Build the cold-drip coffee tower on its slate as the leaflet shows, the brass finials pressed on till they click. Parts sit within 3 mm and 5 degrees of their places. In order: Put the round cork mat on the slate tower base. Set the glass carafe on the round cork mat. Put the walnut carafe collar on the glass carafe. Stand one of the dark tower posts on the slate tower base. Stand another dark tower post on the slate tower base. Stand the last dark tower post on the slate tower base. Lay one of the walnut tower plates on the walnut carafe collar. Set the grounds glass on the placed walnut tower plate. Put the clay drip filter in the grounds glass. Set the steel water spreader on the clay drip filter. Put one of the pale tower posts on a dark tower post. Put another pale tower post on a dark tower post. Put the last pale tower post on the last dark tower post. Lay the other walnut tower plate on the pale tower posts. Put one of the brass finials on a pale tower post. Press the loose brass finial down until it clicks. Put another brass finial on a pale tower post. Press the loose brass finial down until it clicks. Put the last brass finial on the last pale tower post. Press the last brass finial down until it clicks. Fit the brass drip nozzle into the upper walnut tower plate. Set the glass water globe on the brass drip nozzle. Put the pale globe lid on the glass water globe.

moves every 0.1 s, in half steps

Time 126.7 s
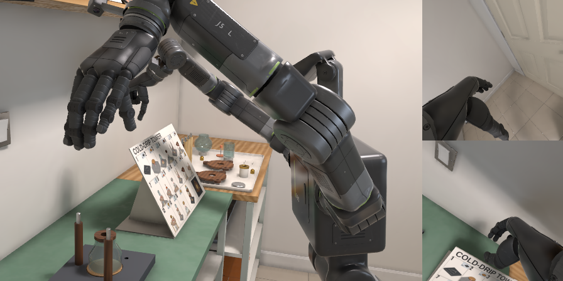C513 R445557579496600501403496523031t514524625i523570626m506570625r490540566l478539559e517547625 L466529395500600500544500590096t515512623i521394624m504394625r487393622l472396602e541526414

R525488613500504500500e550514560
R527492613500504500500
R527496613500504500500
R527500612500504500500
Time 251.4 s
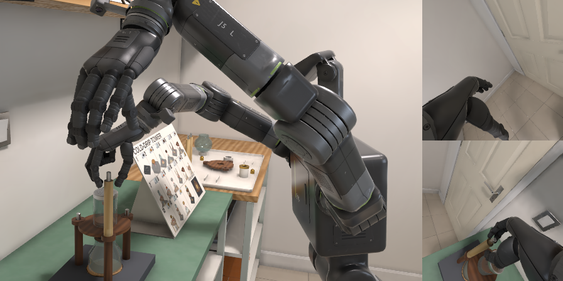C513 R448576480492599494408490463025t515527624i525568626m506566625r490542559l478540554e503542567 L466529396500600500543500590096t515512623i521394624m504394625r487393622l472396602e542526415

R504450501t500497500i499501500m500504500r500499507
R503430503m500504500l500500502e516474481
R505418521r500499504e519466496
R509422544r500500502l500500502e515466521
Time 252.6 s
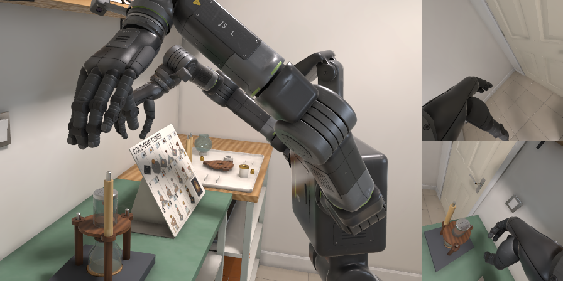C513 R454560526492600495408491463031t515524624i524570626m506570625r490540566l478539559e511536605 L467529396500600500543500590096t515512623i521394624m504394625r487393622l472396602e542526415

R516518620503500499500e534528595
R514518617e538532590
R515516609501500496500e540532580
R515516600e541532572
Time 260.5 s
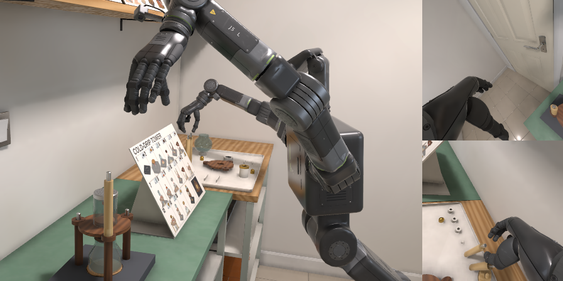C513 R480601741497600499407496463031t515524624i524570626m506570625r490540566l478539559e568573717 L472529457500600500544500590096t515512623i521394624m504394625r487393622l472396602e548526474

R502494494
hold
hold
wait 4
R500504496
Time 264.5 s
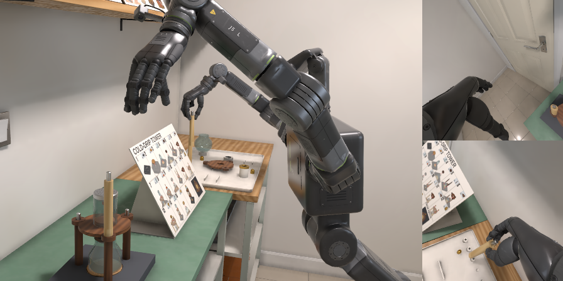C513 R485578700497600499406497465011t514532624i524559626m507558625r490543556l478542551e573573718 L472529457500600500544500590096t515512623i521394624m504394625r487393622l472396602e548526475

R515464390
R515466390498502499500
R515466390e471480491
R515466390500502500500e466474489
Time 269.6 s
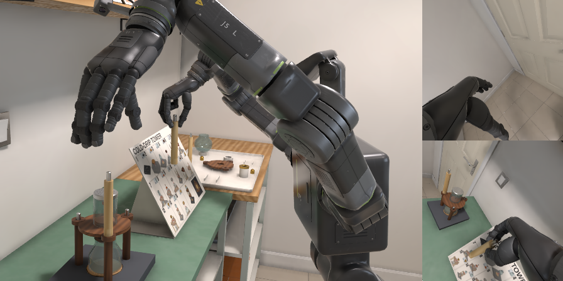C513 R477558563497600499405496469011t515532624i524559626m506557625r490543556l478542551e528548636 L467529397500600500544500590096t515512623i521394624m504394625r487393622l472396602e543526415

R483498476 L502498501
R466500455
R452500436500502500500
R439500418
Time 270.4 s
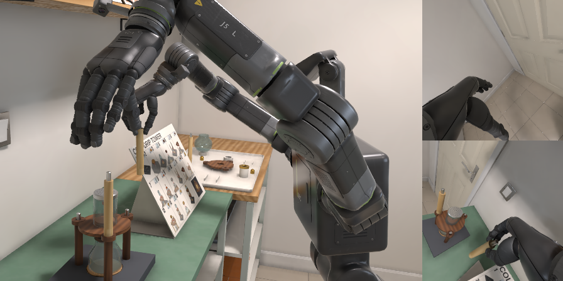C513 R454559534497600499404497471011t515532624i524559626m506557625r490543556l478542551e511542611 L467529397500600500544500590096t515512623i521394624m504394625r487393622l472396602e543526415

R430500409499504502500
R429500408
R429500408
R429504408499502502500
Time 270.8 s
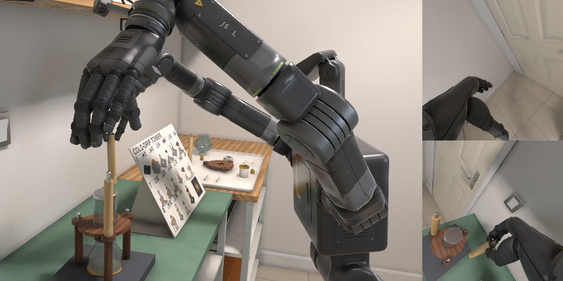C513 R439560514498600499404498473011t515532624i524559626m506557625r490543556l478542551e504541587 L467529397500600500544500590096t515512623i521394624m504394625r487393622l472396602e543526415

R432510411499504504500
R439524420
R448538435
R467540459
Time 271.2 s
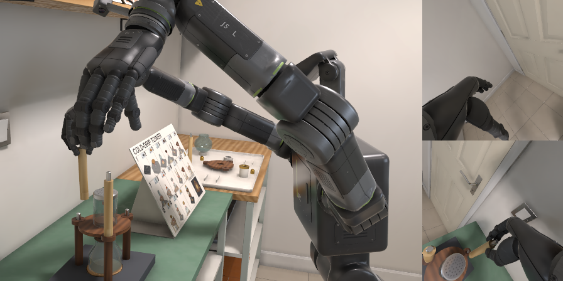C513 R427567498498600499403497474011t515532624i524559626m506557625r490543556l478542551e504545561 L467529396500600500544500590096t515512623i521394624m504394625r487393622l472396602e543526415

R485534483
R496522499499502502500
R500512504t503521493m500494498
R503504503
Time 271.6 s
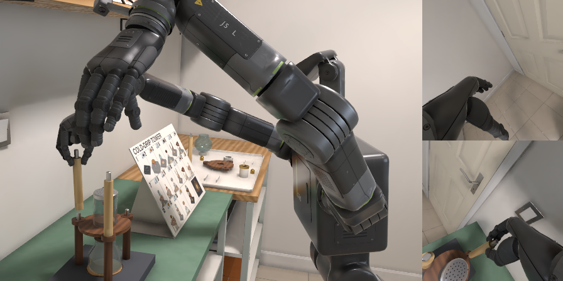C513 R426571497497600499403497475011t514532624i524559626m506557625r490543556l478542551e503548559 L467529397500600500544500590096t515512623i521394624m504394625r487393622l472396602e543526415

hold
hold
hold
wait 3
R505496504
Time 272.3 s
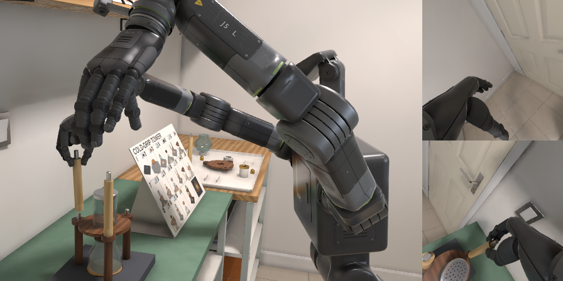C513 R426571497497600499403497475011t514532624i524559626m506558625r490543556l478542551e503548559 L467529397500600500544500590096t515512623i521394624m504394625r487393622l472396602e543526415

Re504490500
hold
hold
hold
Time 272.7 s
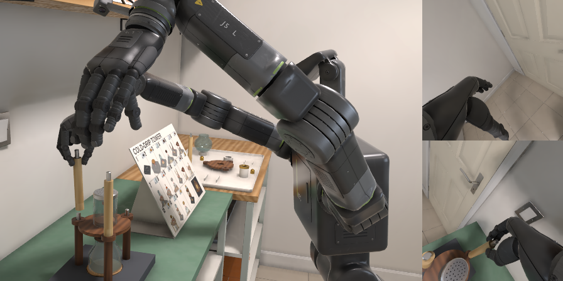C513 R426571497497600499403497475011t514532624i524559626m506558625r490543556l478542551e504547560 L467529397500600500544500590096t515512623i521394624m504394625r487393622l472396602e543526415

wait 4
R503498503
R501502503499500502500
R499506502
R499508502
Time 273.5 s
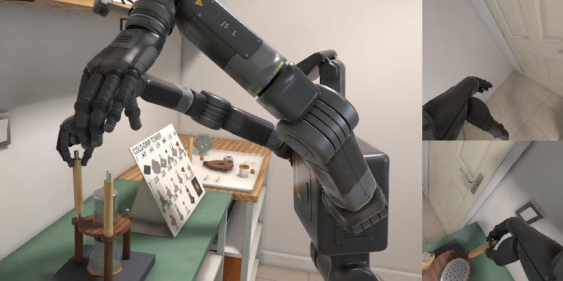C513 R425572497496600499403496475011t514532624i524559626m506558625r490543556l478542551e503547560 L467529397500600500544500590096t515512623i521394624m504394625r487393622l472396602e543526415

R501506503
R503506503
R503506503
R503506503
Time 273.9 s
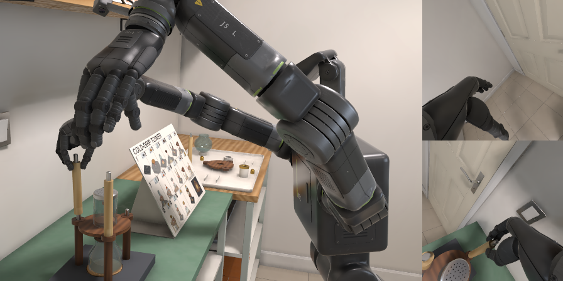C513 R425574497496600499403496475011t514532624i524559626m506558625r490543556l478542551e503548561 L467529397500600500544500590096t515512623i521394624m504394625r487393622l472396602e543526415

R503506503
R503508503
R503508503
R503508503
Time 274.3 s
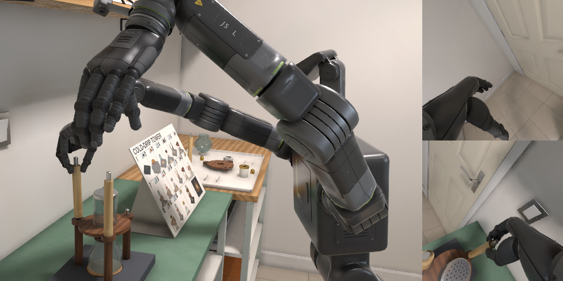C513 R425576497496600499403496475011t514532624i524559626m506558625r490543556l478542551e502549562 L467529397500600500544500590096t515512623i521394624m504394625r487393622l472396602e543526415

R504508501
R504506501
hold
hold
Rt503516495i498488496m500495498
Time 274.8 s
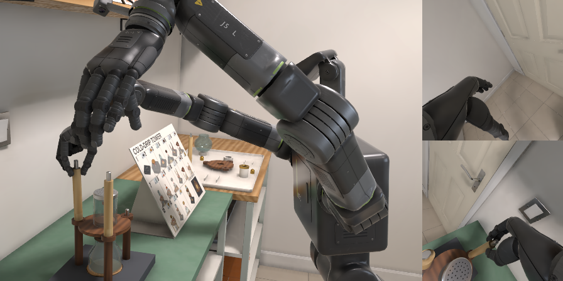C513 R425578497496600499403496475011t514532624i524559626m506558625r490543556l478542551e502550563 L467529397500600500544500590096t515512623i521394624m504394625r487393622l472396602e543526415

Rt501506499i499496499m500498500
R501496503t500499500i500501500m500501500
Rt500499500i499501500m500501500
Rt500499500i500502500m500502500
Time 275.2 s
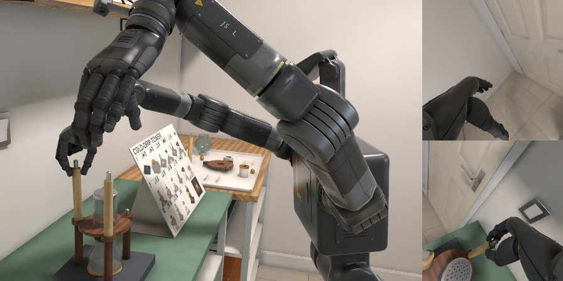C513 R425577497496600499403496475015t514530625i524560626m506559626r490543556l478542551e502550562 L467529397500600500544500590096t515512623i521394624m504394625r487393622l472396602e543526415

Rt500498500i500502500m500503500
Rt500495499i500507499m500507499r500499501l500499501
Rt501495499l500500503
R503488503t501498500m500504500r500498506l501498505
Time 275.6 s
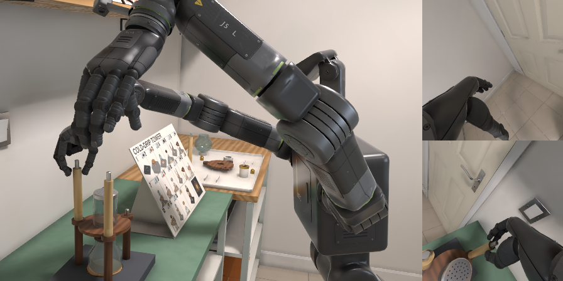C513 R425577497496600499403496475024t514526624i524566626m506565625r490542557l478541552e502550562 L467529397500600500544500590096t515512623i521394624m504394625r487393622l472396602e543526415

R503476503m500502501r500499504l501499503
R504452501t500499500i499503500m500504500r500498506l501498504
R505430504r500499505
R509416521i500501500l501499503
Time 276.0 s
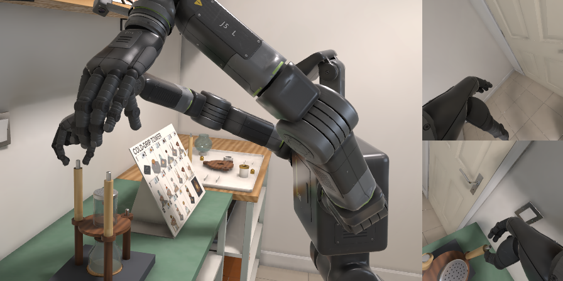C513 R425569497496600498403496475029t514525624i523570625m506569625r490540564l479539558e504546558 L467529397500600500544500590096t515512623i521394624m504394625r487393622l472396602e543526415

R514418546
R520434576r500500501
R527456601
R530478615e495486633
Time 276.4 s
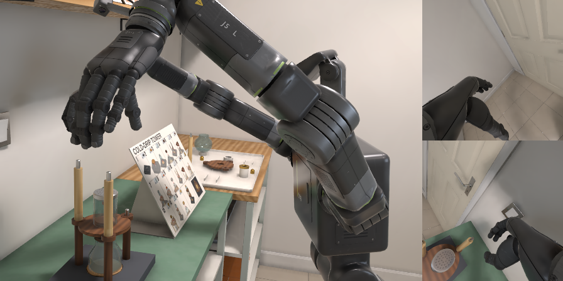C513 R429556510496600499403495475030t514524624i524569625m506570625r490540566l479539559e505540570 L467529397500600500544500590096t515512623i521394624m504394625r487393622l472396602e543526415

R532490616
R533498614
R533502614
R531506613
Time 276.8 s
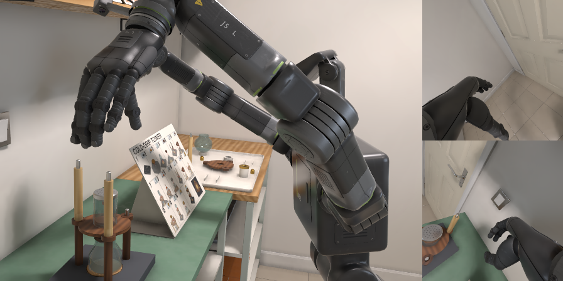C513 R435555533495600499403495475030t514524624i524569625m506570625r490540566l479539559e506541596 L467529397500600500544500590096t515512623i521394624m504394625r487393622l472396602e543526415

R532508616e527520603
R532510616e533518597
R531508617e539520593
R530506610e538520579
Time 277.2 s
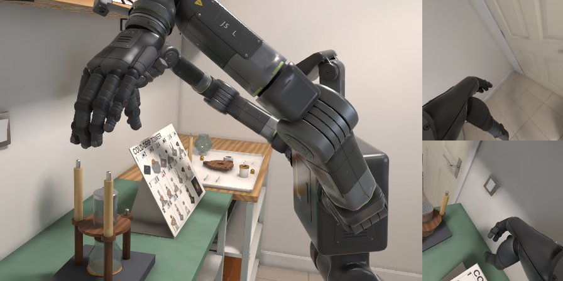C513 R441557557495600499403495475030t514524624i524569625m506570625r490540566l479539559e513545617 L467529397500600500544500590096t515512623i521394624m504394625r487393622l472396602e543526415

R528506599
R521504577
R516502553
R510500530
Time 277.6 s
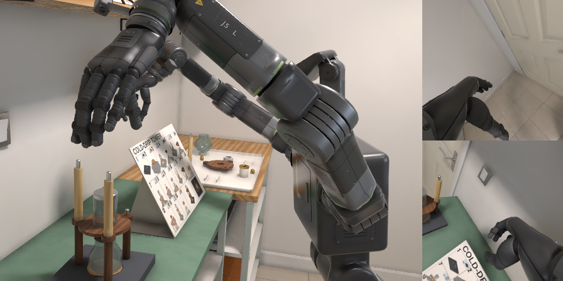C513 R445558573495600498403495475030t514524624i524569625m506570625r490540566l479539559e520549629 L467529397500600500544500590096t515512623i521394624m504394625r487393622l472396602e543526415

R507500516
hold
R501498503
hold
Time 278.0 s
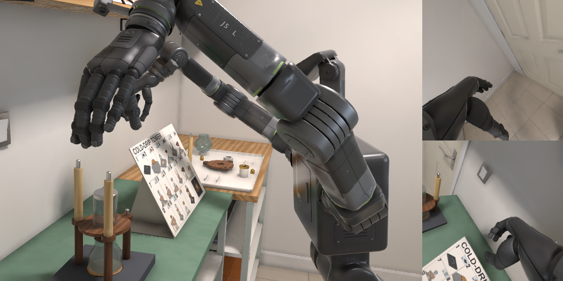C513 R446558575496600499403495475030t514524624i524569625m506570625r490540566l479539559e521550630 L467529397500600500544500590096t515512623i521394624m504394625r487393622l472396602e543526415

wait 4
R503498499
hold
hold
hold
B500499500
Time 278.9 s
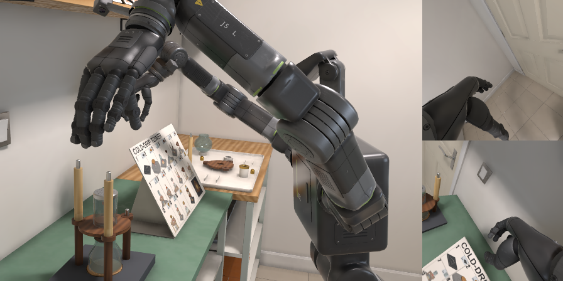C513 R446558575496600499403495475030t514524624i524569625m506570625r490540566l479539559e521550630 L467529397500600500544500590096t515512623i521394624m504394625r487393622l472396602e543526415

B499491500
B497479501
B495466501
B494455501
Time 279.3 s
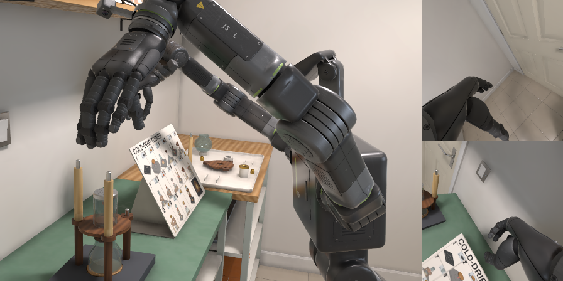C513 R446558581496600499403496475030t514524624i524569625m506570625r490540566l479539559e521550638 L468529403500600500543500590096t515512623i521394624m504394625r487393622l472396602e544526423

B493446500
B492440501
B491437501
B491438501
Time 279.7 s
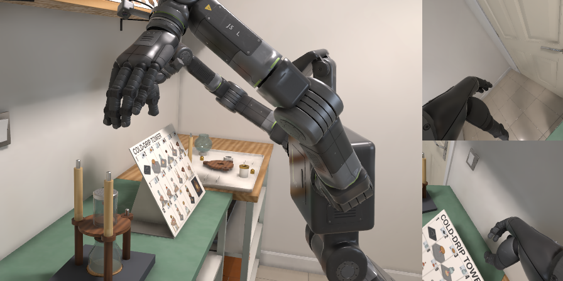C513 R448558608496600498403495475030t514524624i524569625m506570625r490540566l479539559e523550662 L471528429500600500543501590096t515512623i521394624m504394625r487393622l472396602e546526448

B492440501
B493447501
B494456501
B495467501
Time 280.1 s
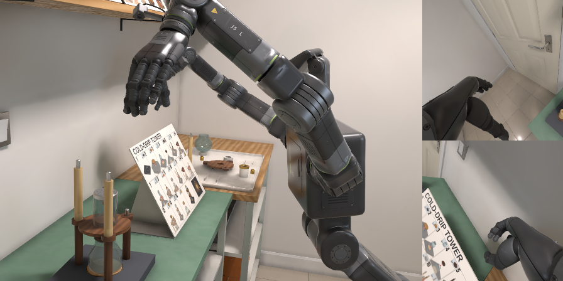C513 R450558631496600498403495475030t514524624i524569625m506570625r490540566l479539559e525550685 L473528453500600499543501590096t515512623i521394624m504394625r487393622l472396602e549526470

B497478501
hold
hold
hold
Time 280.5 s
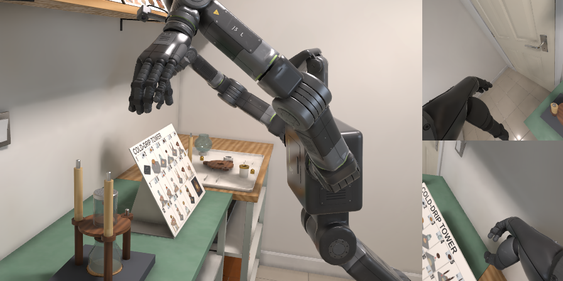C513 R451558635496600498403495474030t514524624i524569625m506570625r490540566l479539559e525549690 L474529457500600500543501590096t515512623i521394624m504394625r487393622l472396602e549526476

hold
R503498508500500500500
hold
hold
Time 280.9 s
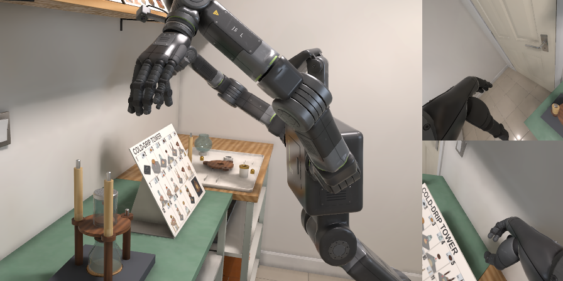C513 R451558635496600499403496474030t514524624i524569625m506570625r490540566l479539559e525549690 L474529457500600500543500590096t515512623i521394624m504394625r487393622l472396602e549526476

hold
hold
hold
R503498503
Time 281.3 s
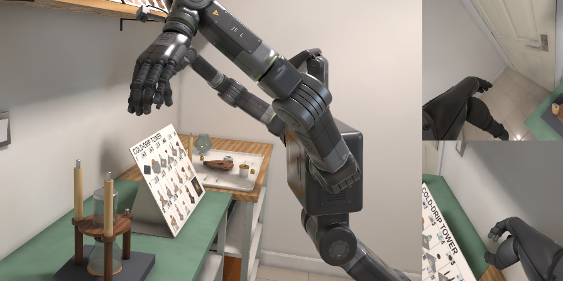C513 R451558635496600499404496474030t514524624i524569625m506570625r490540566l479539559e525549690 L474529457500600500543500590096t515512623i521394624m504394625r487393622l472396602e549526476

R506500513
R509504527
R516510551
R522514575
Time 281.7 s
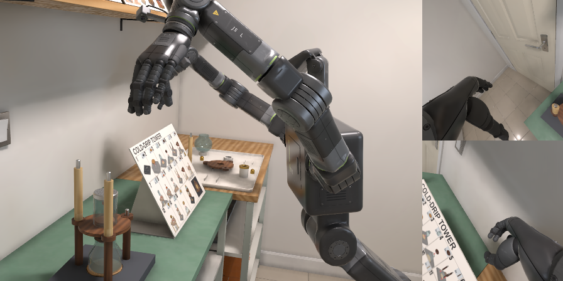C513 R452559640496600499404496474030t514524624i524569625m506570625r490540566l479539559e528551694 L474529456500600500543500590096t515512623i521394624m504394625r487393622l472396602e549526476

R527518596
R530522606
R532524611e559530553
R532524611e559526547
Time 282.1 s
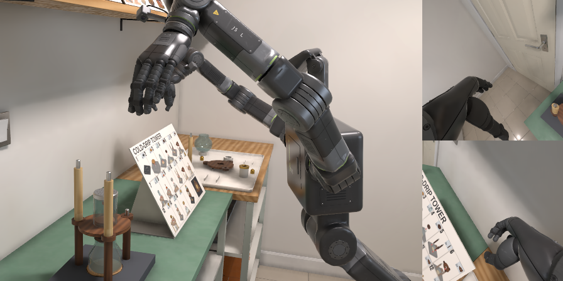C513 R458564661496600499403495474030t514524624i524569625m506570625r490540566l479539559e538558705 L474529457500600500543500590096t515512623i521394624m504394625r487393622l472396602e549526476

R531522609e559528542
R530522606e555526534
R533520609
R532524611
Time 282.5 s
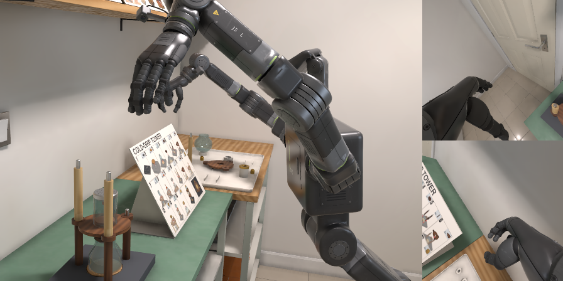C513 R464569683496600499404495474030t514524624i524569625m506570625r490540566l479539559e551564713 L474529457500600500543500590096t515512623i521394624m504394625r487393622l472396602e549526476

R531522609
R531522607501502498500
R531522607
R531522609
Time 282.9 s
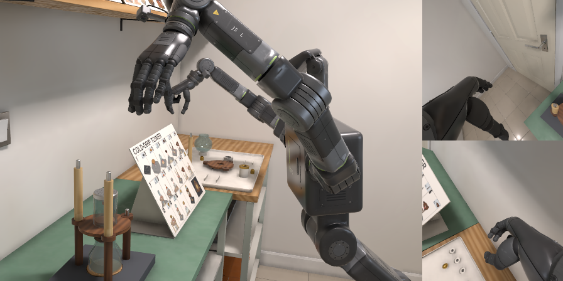C513 R470574706496600499403496475030t514524624i524569625m506570625r490540566l479539559e559569717 L474529457500600500543500590096t515512623i521394624m504394625r487393622l472396602e549526476

R531524609
R531524609
R531528607
R530532604
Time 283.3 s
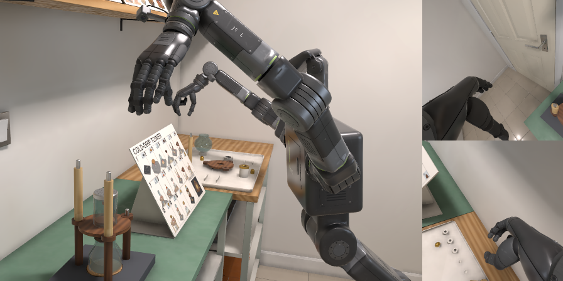C513 R476580728496600498403496475030t514524624i524569625m506570625r490540566l479539559e564571718 L474529457500600500543500590096t515512623i521394624m504394625r487393622l472396602e549526476

R530540600
R528550594
R523560578
R518564559503500499500
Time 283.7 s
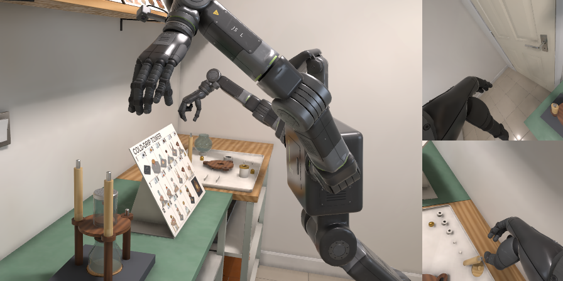C513 R481591748496600498403496475030t514524624i524569625m506570625r490540566l479539559e565572718 L474529457500600500543500590096t515512623i521394624m504394625r487393622l472396602e549526476

R510554534
R506538513
R504522501
R503510497
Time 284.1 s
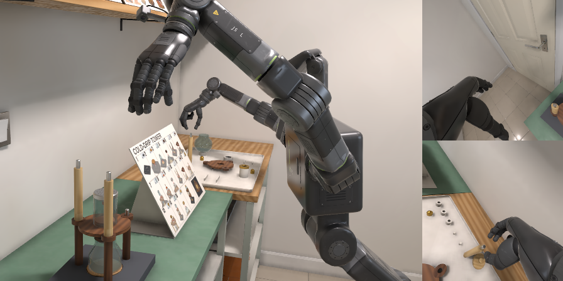C513 R482600753497600499403497475030t514524624i524569625m506570625r490540566l479539559e566574719 L474529457500600500543500590096t515512623i521394624m504394625r487393622l472396602e549526476

R501502498
hold
hold
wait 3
R501496496
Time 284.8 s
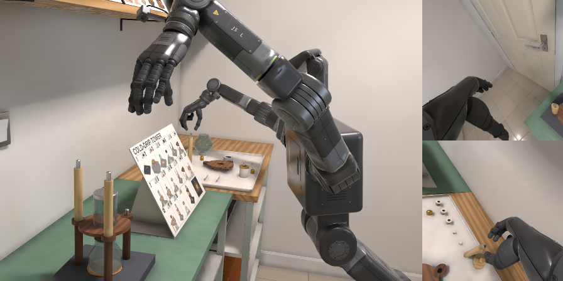C513 R482601753497600499403497475030t514524624i524569625m506570625r490540566l479539559e566574719 L474529457500600500543500590096t515512623i521394624m504394625r487393622l472396602e549526476

hold
R501496496
hold
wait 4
R503508497
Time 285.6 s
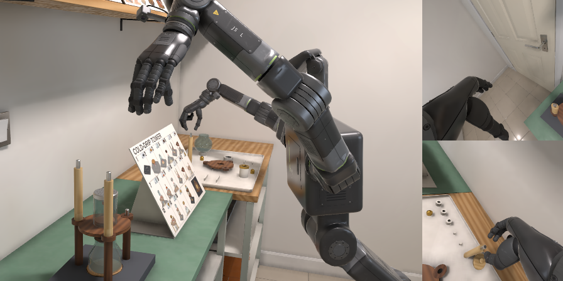C513 R482601752497600499403497475030t514524624i524569625m506570625r490540566l479539559e566574719 L474529457500600500543501590096t515512623i521394624m504394625r487393622l472396602e549526476

R504520495
R504534495
R504540495
R501538496
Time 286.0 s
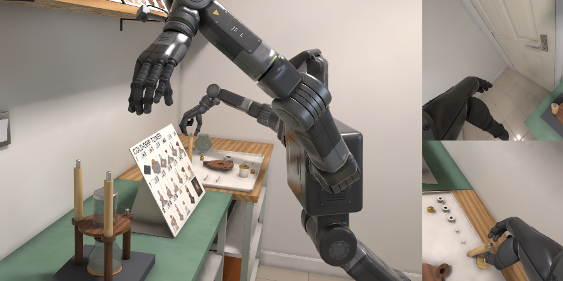C513 R483608752497600499403497475030t514524624i524569625m506570625r490540566l479539559e569576719 L474529457500600500543500590096t515512623i521394624m504394625r487393622l472396602e549526476

R501532498t501502500i500497500m500498500
R503520499t501504500i500495500m500496500
R503510497i500495500
Rt500503501i500495500m500496501
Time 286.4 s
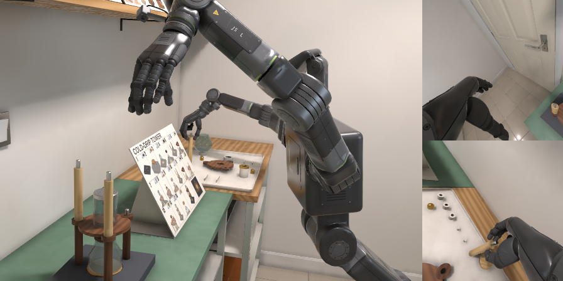C513 R483613752497600499403497475022t515528624i524564625m506566625r490540566l479539559e571576720 L474529457500600500543500590096t515512623i521394624m504394625r487393622l472396602e549526476

R501498498t500503501i500495500m500496501
Rt500504500i500494500m500495500
Rt500506500i500494500m500494500
Rt500501500i500499500m500494500
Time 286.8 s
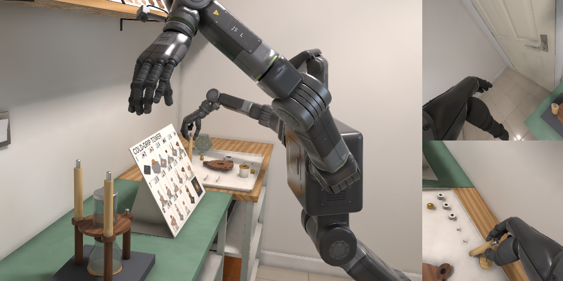C513 R482613752497600499403497475014t515531625i525559626m506560626r490540566l479539559e570576719 L474529457500600500543500590096t515512623i521394624m504394625r487393622l472396602e549526476

Rm500494500
Rt501507498i499495498m500498498
Rt501516495i498491497m500496497r500501498l500501498
Rt501519494i498490497m500495497r500500497l501500497
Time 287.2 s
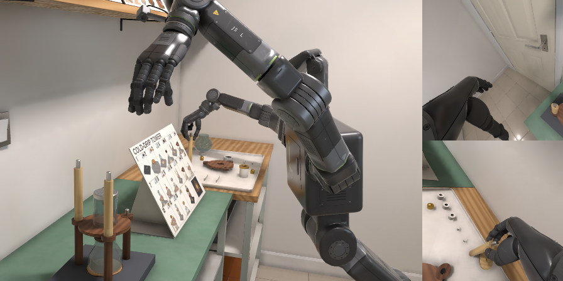C513 R482613752497600499403497475012t515532624i524559626m506558625r490540565l479539558e570576719 L474529457500600500543500590096t515512623i521394624m504394625r487393622l472396602e549526476

R501490498m500494497r500500497l501500497
R503478497i498490497r500500497l501500497
R502458494t502518495m500493497r500500497
R504440491r500500497l500500498
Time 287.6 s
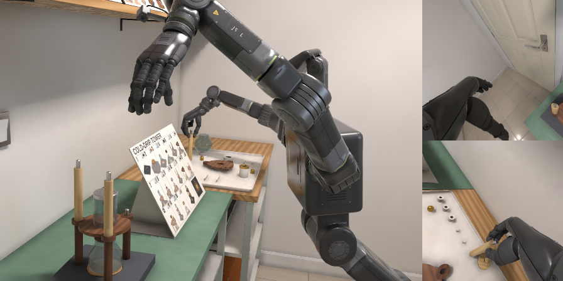C513 R483608751497600499403496475012t514532625i524559626m506558625r490540561l479539555e570576719 L474529457500600500543501590096t515512623i521394624m504394625r487393622l472396602e549526476

R504426474500502500500t503518494i498489496r500501497l500500498
R509416450t503519494l500501498
R512416425500504500500m499492496r500501498
R516426410t503521493i497488496m499491496r500501498l500501499
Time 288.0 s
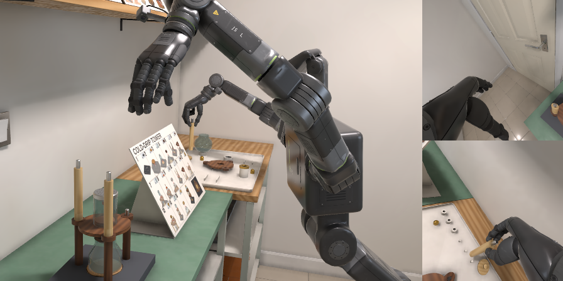C513 R484592740496600500403496477011t515532625i525559626m506558625r490541558l479540552e572575720 L474529457500600500543500590096t515512623i521394624m504394625r487393622l472396602e549526476

R517436397498504499500t503522491i496487495m499490495l500501499
R517446395498504499500t503522492m500491496l500501499
R516452393500504500500r500501499l500501499
R517454391500504500500l500501499
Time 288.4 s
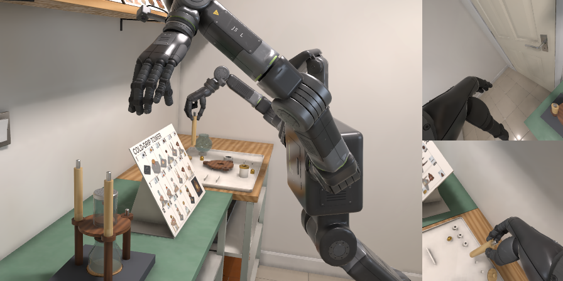C513 R487581719496600500402497480011t515533624i524559626m506558625r490542557l478541551e577575720 L474529457500600500543500590096t515512623i521394624m504394625r487393622l472396602e549526476

R516456388498504499500
R516458388498504499500
R516458388498504499500
R518458389498504499500e470486495
